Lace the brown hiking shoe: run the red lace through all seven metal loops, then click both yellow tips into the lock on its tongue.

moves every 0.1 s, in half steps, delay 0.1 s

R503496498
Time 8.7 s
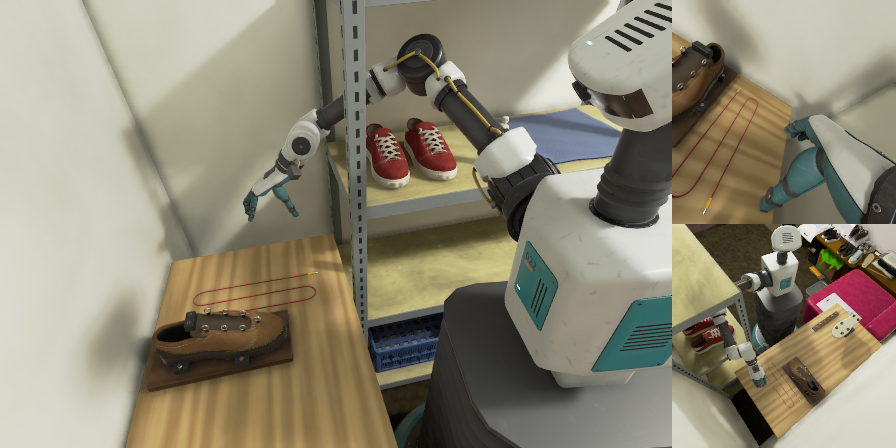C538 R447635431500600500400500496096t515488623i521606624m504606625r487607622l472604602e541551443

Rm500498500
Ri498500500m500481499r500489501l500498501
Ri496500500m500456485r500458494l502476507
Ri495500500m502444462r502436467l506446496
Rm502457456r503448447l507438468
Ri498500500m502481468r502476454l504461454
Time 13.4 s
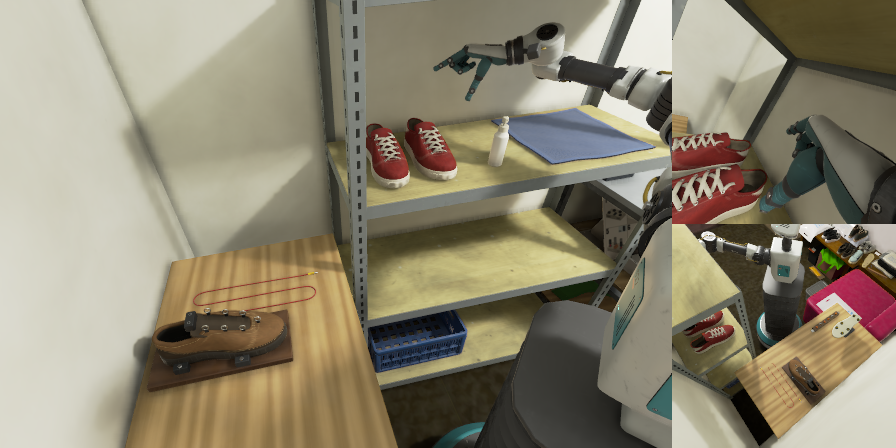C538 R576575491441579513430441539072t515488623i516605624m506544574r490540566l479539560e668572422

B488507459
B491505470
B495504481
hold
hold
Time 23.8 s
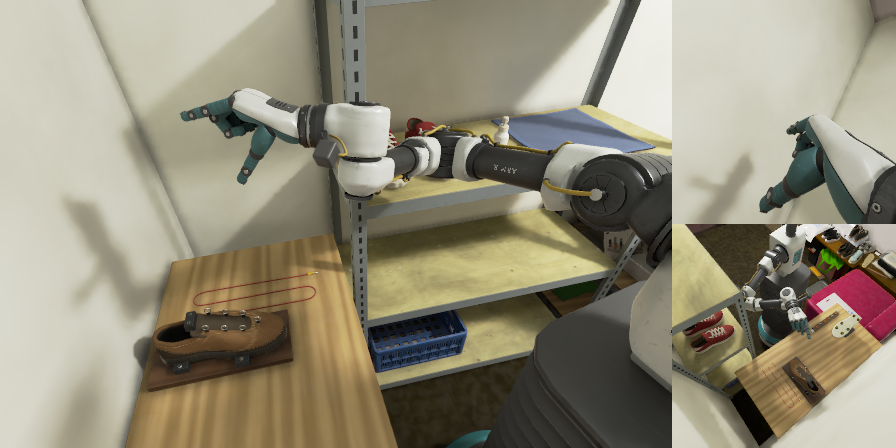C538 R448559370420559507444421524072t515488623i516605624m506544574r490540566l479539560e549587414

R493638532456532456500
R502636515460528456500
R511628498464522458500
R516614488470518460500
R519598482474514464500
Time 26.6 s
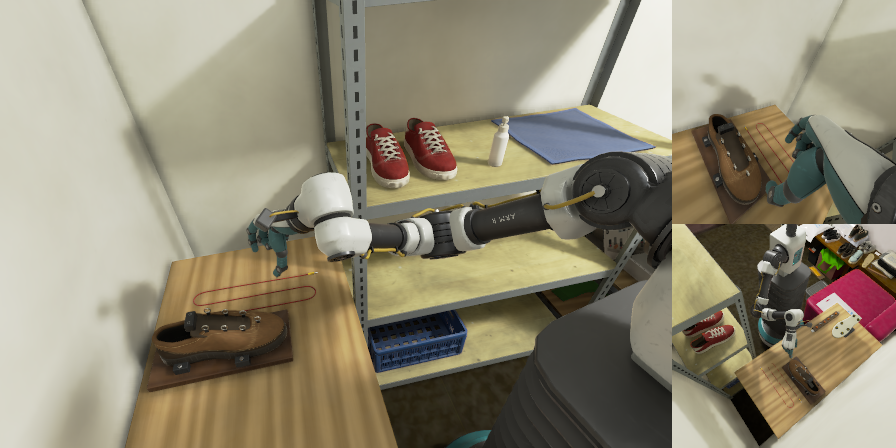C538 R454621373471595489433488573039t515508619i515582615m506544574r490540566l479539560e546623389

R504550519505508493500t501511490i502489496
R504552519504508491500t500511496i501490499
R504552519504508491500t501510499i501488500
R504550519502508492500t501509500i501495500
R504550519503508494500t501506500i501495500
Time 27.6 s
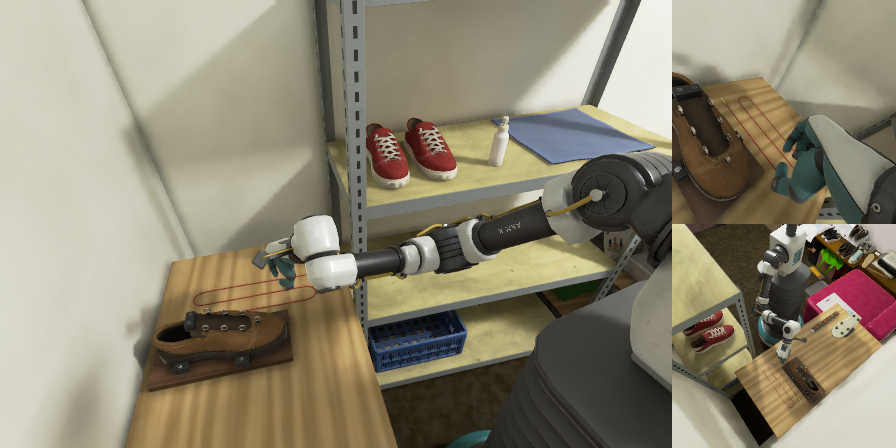C538 R456647383483599496442493582005t517530605i519558606m506543573r490540565l479539559e552630385

R502550520503508494500t500501501r500500501l500500501
R504552519502508492500
R502552520502508492500
R504550519502508492500
R504550519502508492500
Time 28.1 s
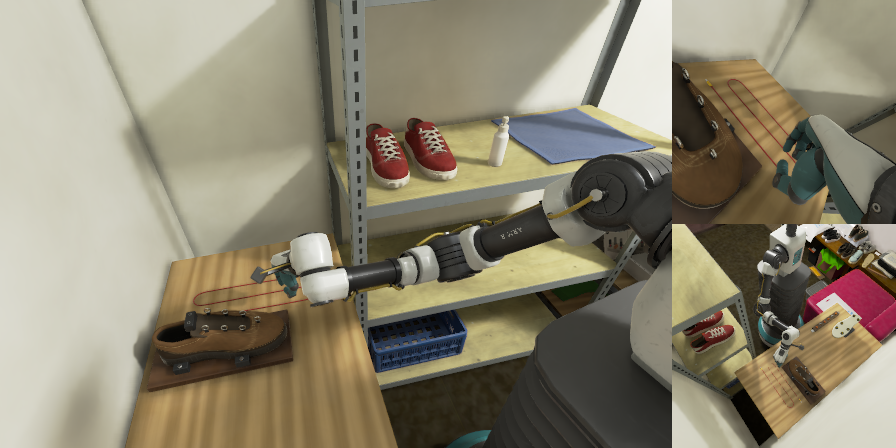C538 R456661389490599499448496585005t517533606i518561608m506543575r490540566l479539560e553632381

R504550519502508492500
R502550520502508492500
R504548519502508492500
R503544517501508495500
R503532512501506495500
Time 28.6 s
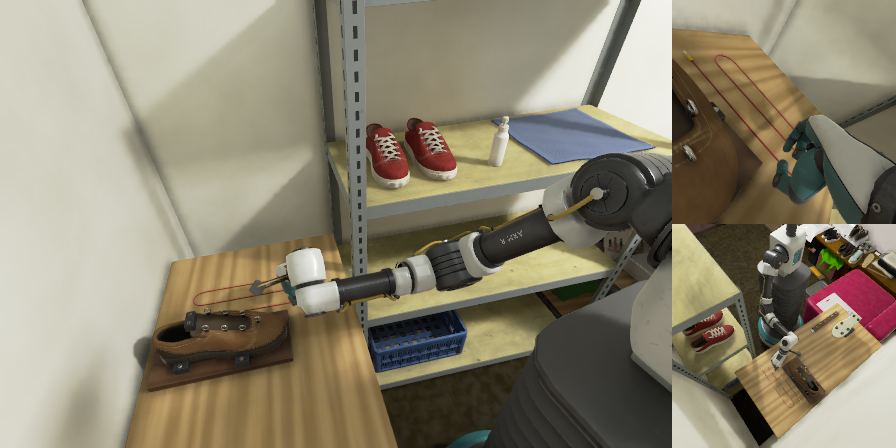C538 R457674394497600501453498588005t517533606i518561608m506543575r490540566l479539560e551634377

R502522508
R502508503
hold
hold
hold
hold
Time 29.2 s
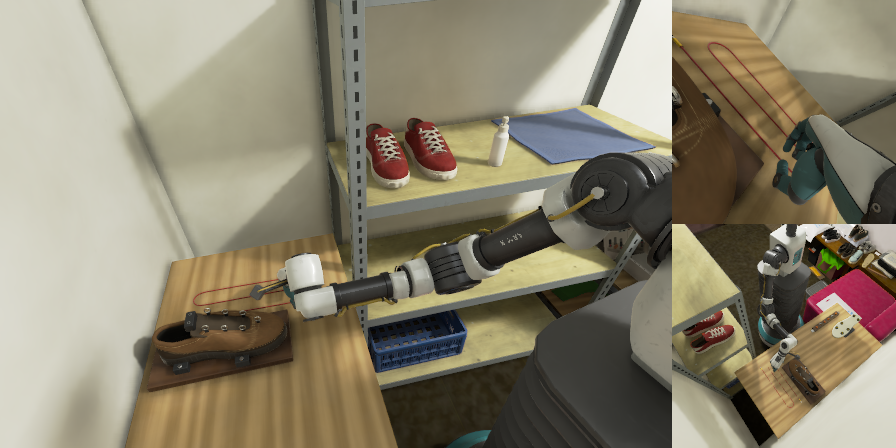C538 R457678395499600501455499589005t517533606i518561608m506543575r490540566l479539560e551634375

hold
hold
hold
R503496501
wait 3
R498504501
R498512504
R497522506
R496526509t500505500i500495500
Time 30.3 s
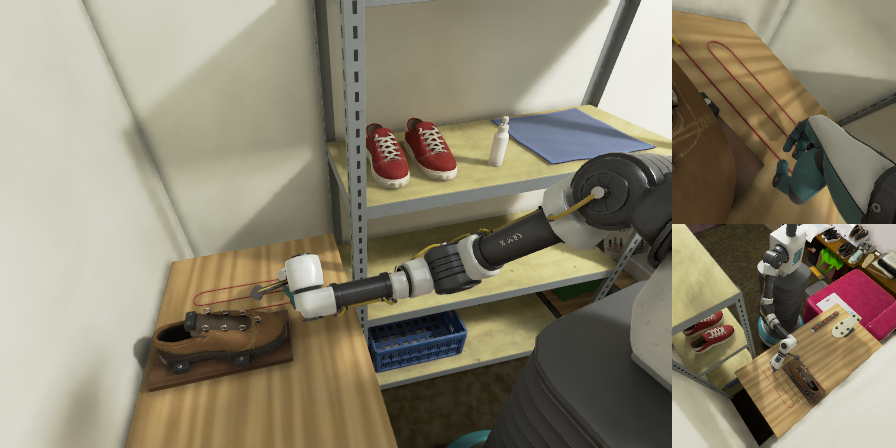C538 R457680396499600501455499589005t517533606i518561608m506543575r490540566l479539560e550634375

R498524508
R500514504i501495500
R503506501i501495500
R502500499i501495500
Rt500501500i500495500
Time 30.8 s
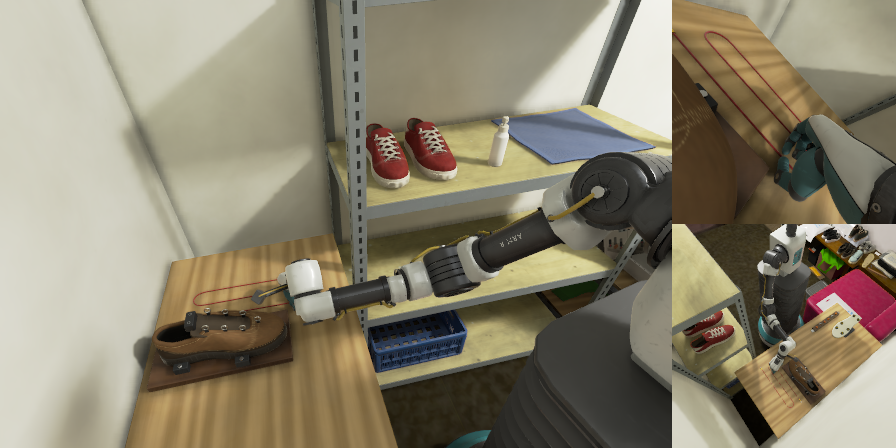C538 R456685398499600501455499589000t517537606i519556608m506543575r490540566l479539560e550635374

Rt500502500
Rt500504500i500496499
Rt500504500i501495499
Rt500504500
R503498498t500501499i500498499
R503496498t501504497i501496497m500500498r500500498l500500499
R503490501502502499500t501505497i501495497m500500497r500500497l501500497
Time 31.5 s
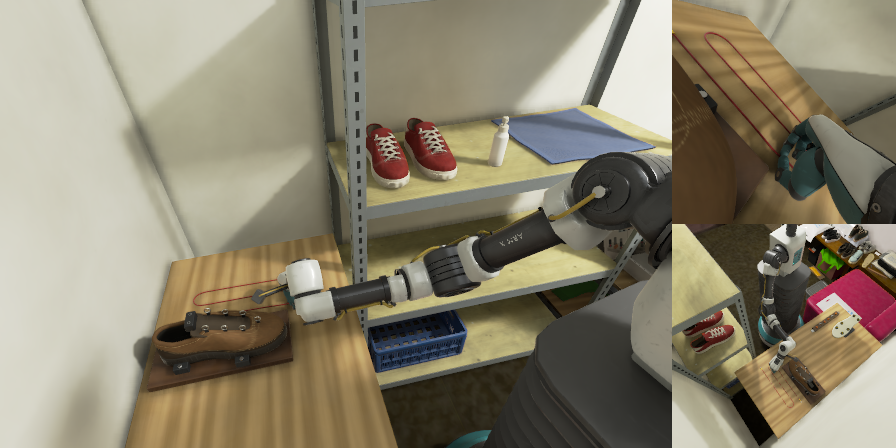C538 R456685398499600501455499589000t517539607i519551609m506543575r490540566l479539560e550635374

R505478504i501495497m500500497
R511460510504500500500m500500497r500500497l501501497
R521446520508498498500m500500497r500500497l501500497
R530434531511498496500m500500497
R538424540516498495500m500500497r500500497l500500498
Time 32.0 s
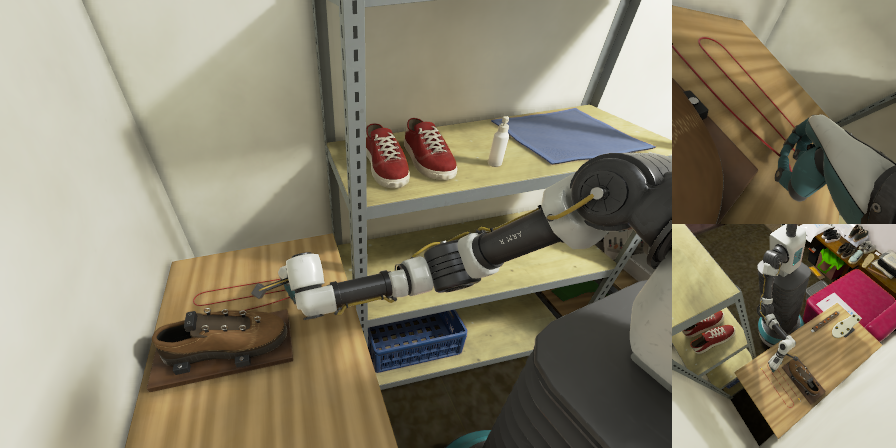C538 R458679400500600504455496589000t517539607i519551608m506544570r490540562l479540556e551634377

R540418541519498496500m500500497l500501498
R540414537520498498500m500500497r500501498
R538412529522500501500l500501499
R536410523525500504500m500501498r500501499l500501499
R536408518528502504500r499501499
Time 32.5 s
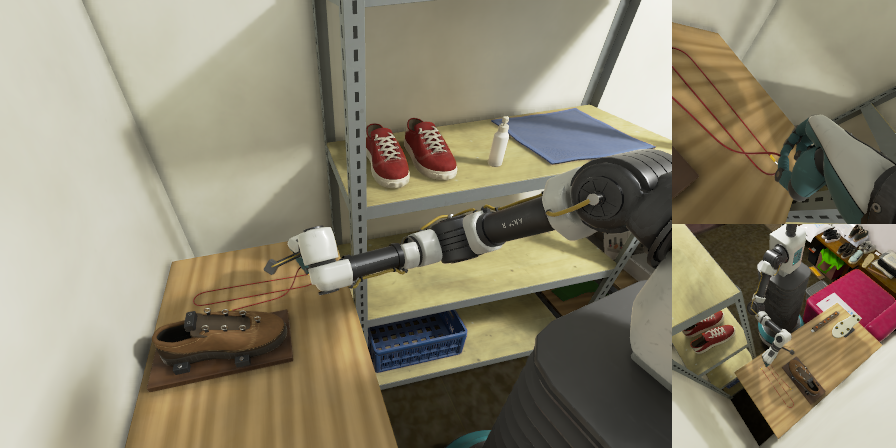C538 R467660410501598519454484587000t517539607i519551608m506544566r490541559l479540553e557627393

R537410515528502504500
R536426509525502504500r499501499
R536454502522500501500r500501499
R534492491513498499500
R534532480507498496500
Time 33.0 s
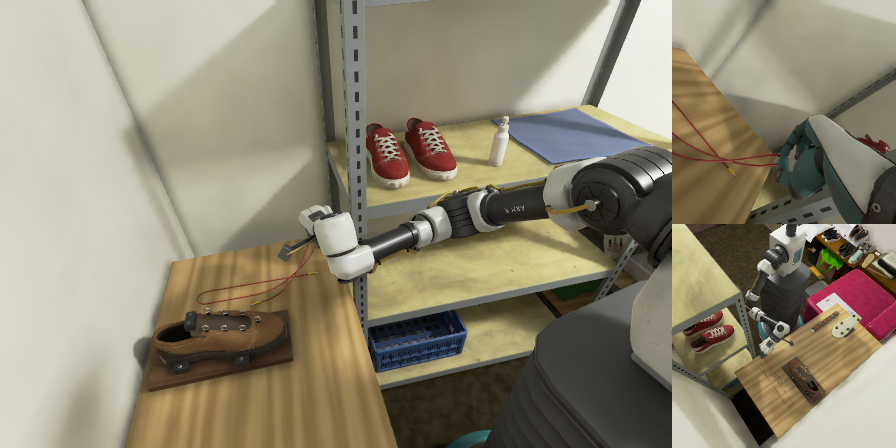C538 R475641414498592540455464582000t517539607i519551608m506545565r490542558l479541552e562620403

R533562469501496495500
R534580464499496494500
R533582462494496494500
R531580461488494495500
R526576461480492498500
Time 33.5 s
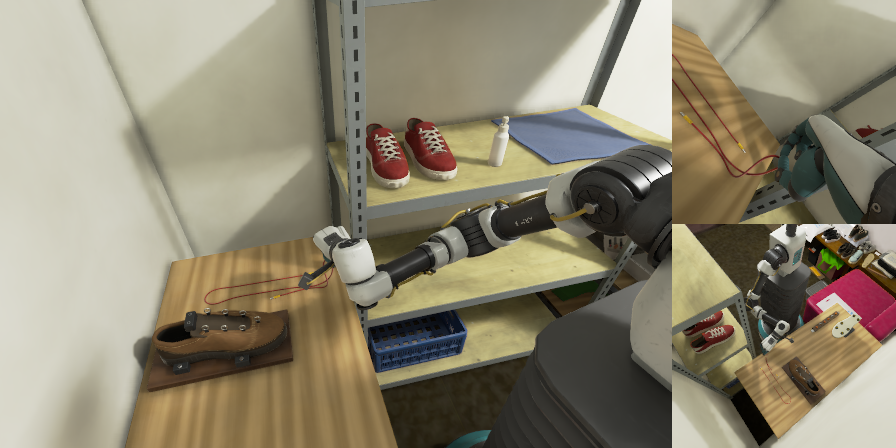C538 R484656408501591541452464580000t517539607i519551608m506545565r490542557l479541552e571630396

R522572459471492498500
R520570458465490500500
R517566458463490501500
R514560461466490501500t501504497i501497497r500500501
R511548468470492501500t500500498i500502498m500499503r500500502l501499503
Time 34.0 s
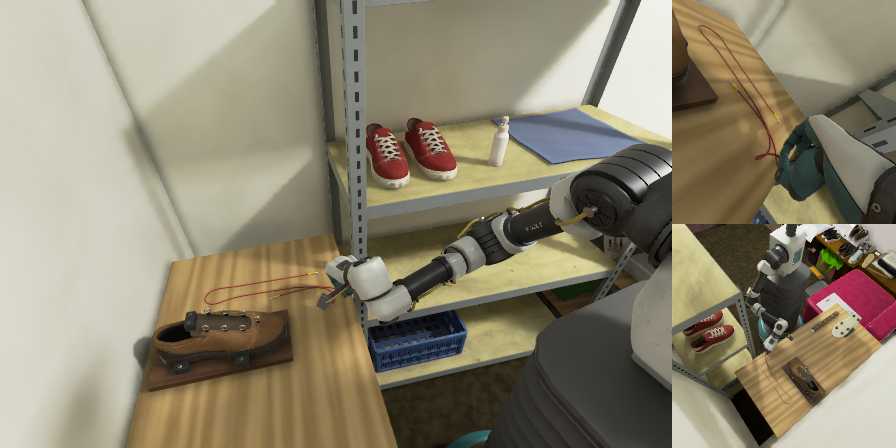C538 R489675397499598519445484582000t517539607i519551608m506545565r490542557l479541552e579633395

R507534477478494502500t500495499i499508499m500499504r500498506l500499503
R504516486487496501500t500493500i498510500m500499508r500499504l500498506
hold
R500494496m500500505r500500502l500499504
R496486498i500501500r500500502
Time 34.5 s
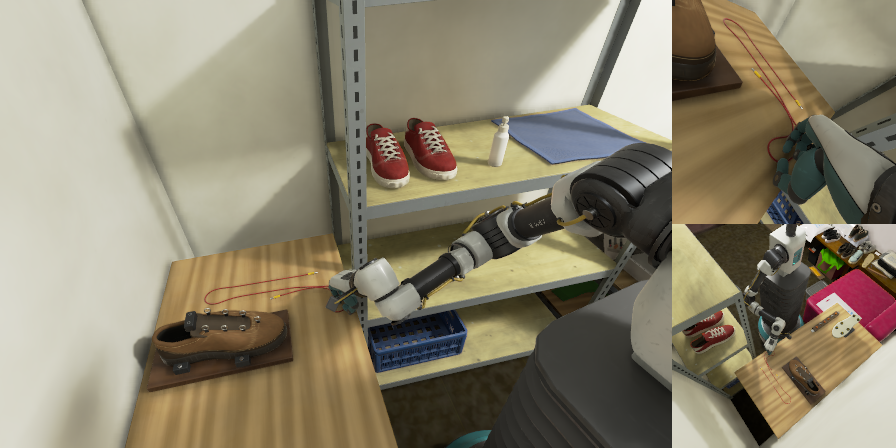C538 R491683392498600503441497581003t518533606i518561608m506543572r490541562l478539558e583631398

R488474500r500500502
R475466501r500500502
R459464501
R454470501
R459478501r500499501
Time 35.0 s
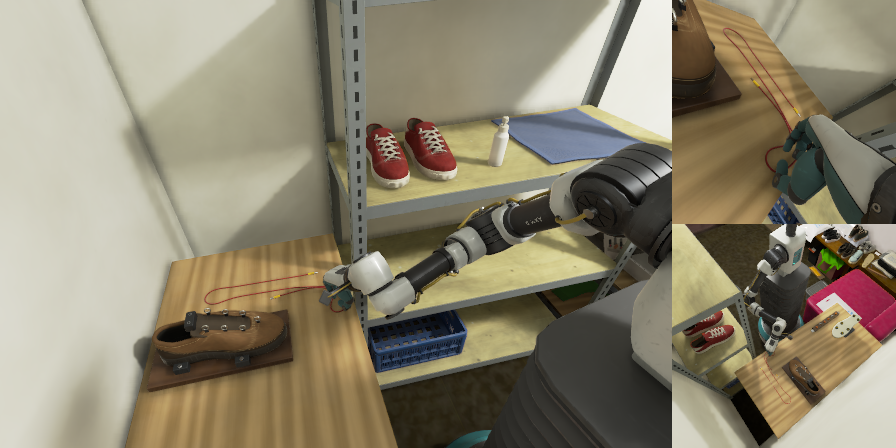C538 R486677392498600502442497581005t518532606i518562608m506543574r490541565l478539560e578629399

R472488500
hold
hold
hold
hold
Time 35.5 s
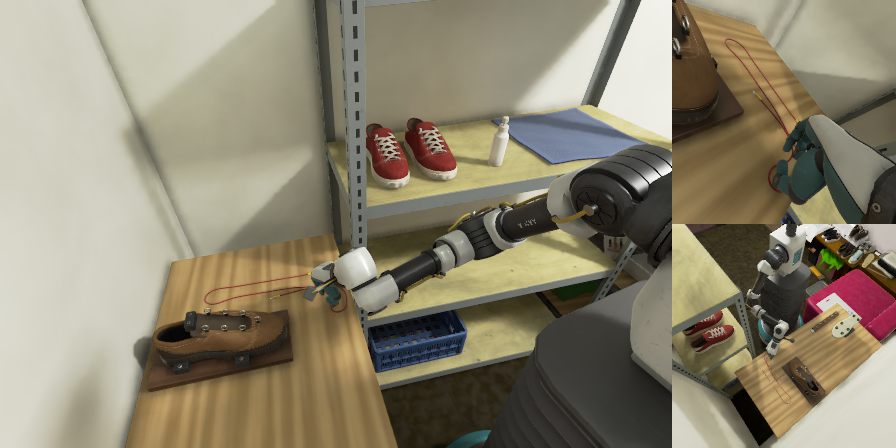C538 R480675393498600503442497581005t518532606i518562608m506543574r490540566l478539560e573630397

hold
hold
R499498498
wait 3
R488500503500504500500
R472500507501508502500
R444504515503514501500
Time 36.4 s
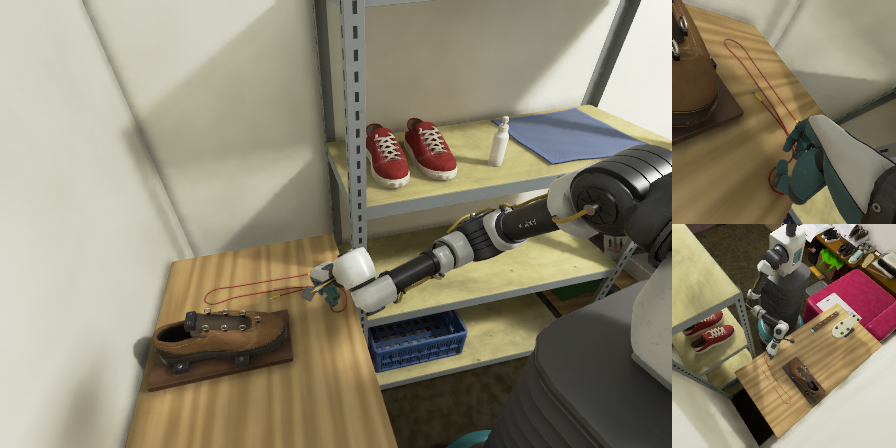C538 R479675393498600503443497582005t518532606i518562608m506543574r490540566l478539560e573631396

R421506523504520502500
R405508528504524502500
R397508530505526504500
R405506528505524501500
R421504523505520501500
